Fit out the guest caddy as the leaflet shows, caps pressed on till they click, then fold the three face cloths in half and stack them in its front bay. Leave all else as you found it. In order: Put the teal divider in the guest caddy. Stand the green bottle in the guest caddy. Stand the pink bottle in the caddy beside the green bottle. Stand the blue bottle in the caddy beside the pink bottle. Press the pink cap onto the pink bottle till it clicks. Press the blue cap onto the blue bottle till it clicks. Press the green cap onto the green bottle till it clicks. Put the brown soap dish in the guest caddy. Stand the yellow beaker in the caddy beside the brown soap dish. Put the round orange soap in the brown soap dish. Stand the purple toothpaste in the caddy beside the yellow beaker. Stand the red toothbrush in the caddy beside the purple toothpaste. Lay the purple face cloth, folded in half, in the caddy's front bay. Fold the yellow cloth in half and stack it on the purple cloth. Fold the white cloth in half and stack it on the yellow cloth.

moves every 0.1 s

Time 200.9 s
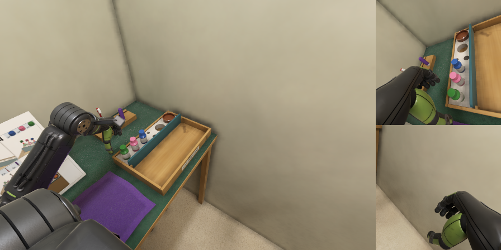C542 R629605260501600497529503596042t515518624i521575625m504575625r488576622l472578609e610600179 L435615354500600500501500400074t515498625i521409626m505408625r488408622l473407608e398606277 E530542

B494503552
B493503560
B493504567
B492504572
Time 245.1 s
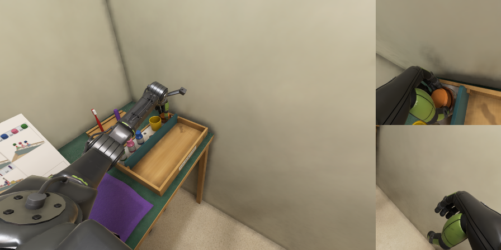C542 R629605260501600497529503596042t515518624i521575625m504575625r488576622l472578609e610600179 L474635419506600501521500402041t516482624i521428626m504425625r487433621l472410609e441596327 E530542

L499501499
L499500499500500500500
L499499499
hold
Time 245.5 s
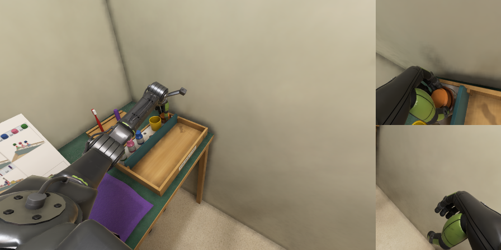C542 R629605260501600497529503596042t515518624i521575625m504575625r488576622l472578609e610600179 L474635419505600502521500402041t516482624i521428626m504426625r487433621l472410609e441596327 E530542

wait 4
Lt500490499i499505499m500505499
Lt500497500i500502500m500502500
Lt500501500i500499500m500499500r500499500l500499500
Lt500503500i500497500m500497500r500496500l500497499
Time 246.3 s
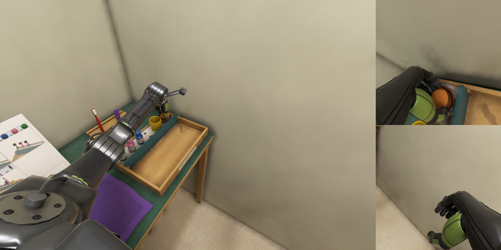C542 R629605260501600497529503596042t515518624i521575625m504575625r488576622l472578609e610600179 L474635419505600501521500402043t515484625i521427626m504425625r487433621l472410609e441596327 E530542

Lt500504500i500495500m500495500r500495500l500496498
Ll500499500
L500498500t500501500m500496500l500503501
Lr500499500l500505501
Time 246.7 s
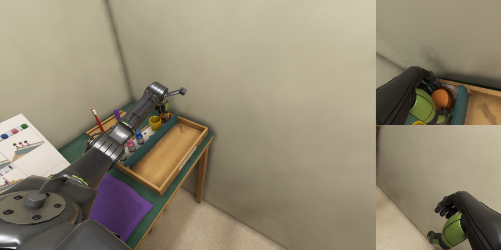C542 R629605260501600497529503596042t515518624i521575625m504575625r488576622l472578609e610600179 L474635419505600501521500402051t515487625i521423626m504420625r487428621l472410609e441596327 E530542

Li500497500m500500501r500493500l500505501
Lr500492500l500506500
hold
Lt500499500r500497500l500503500
L499499499
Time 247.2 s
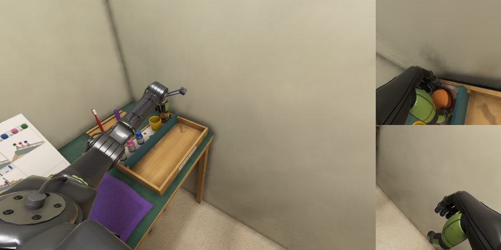C542 R629605260501600497529503596042t515518624i521575625m504575625r488576622l472578609e610600179 L474635419505600501521500402051t515486625i521420626m504421626r487420621l472417610e441596327 E530542

Lm500499500
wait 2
L499495499
L499489499
L500480499
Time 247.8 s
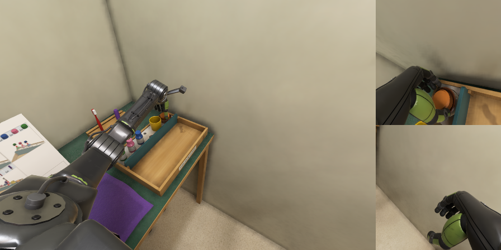C542 R629605260501600496529503596042t515518624i521575625m504575625r488576622l472578609e610600179 L474633419505600501521500402051t515486625i521420626m504420626r487420621l472418610e440596327 E530542

L500474499
L499469499
L497468499
L491470499500499500500
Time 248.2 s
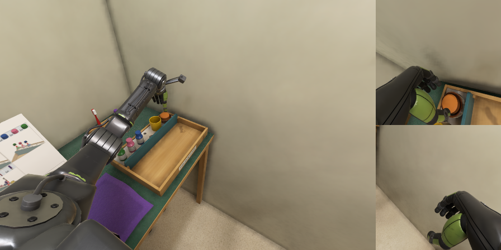C542 R629605260501600497529503596042t515518624i521575625m504575625r488576622l472578609e610600179 L473619419505600502521500402051t515486625i521420626m504420626r487420621l472418610e440592329 E530542

L482475498
L468483499500497501500
L458492499499495501500
L452498499499495501500
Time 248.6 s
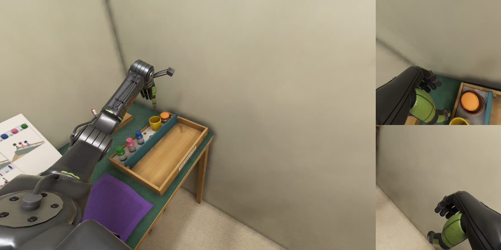C542 R629605260501600497529503596042t515518624i521575625m504575625r488576622l472578609e610600179 L459614419504600501527500404051t515486625i521420626m504420626r487420621l472418610e433589329 E530542

L451499499500495501500
L451499499500495501500
L451499499499495501500
L450499499499495501500
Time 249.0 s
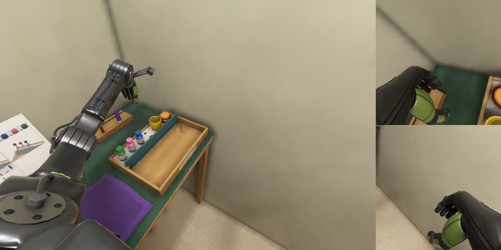C542 R629605260501600497529503596042t515518624i521575625m504575625r488576622l472578609e610600179 L438614419502600500534500406051t515486625i521420626m504420626r487420621l472418610e424587326 E530542

L451500498500495501500
L453500498500495502500
L456500499500495501500
L465501499500496501500
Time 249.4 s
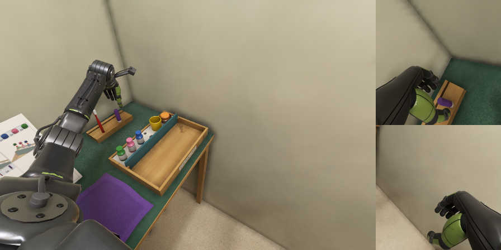C542 R629605260501600497529503596042t515518624i521575625m504575625r488576622l472578609e610600179 L418615419501600500540500409051t515486625i521420626m504420626r487420621l472418610e417585323 E530542

L473504499500497501500
L484510499500498501500e494498497
L491512499
L497512499
